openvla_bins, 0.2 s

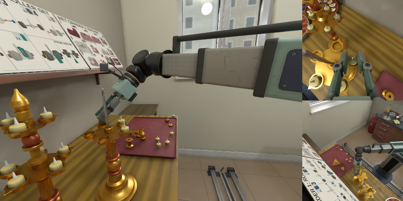R -159 46 440, -60 77 -18, -50 -19 84, 21. Camera 403, -6 -97 -25

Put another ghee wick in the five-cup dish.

128 133 129 128 128 128 52
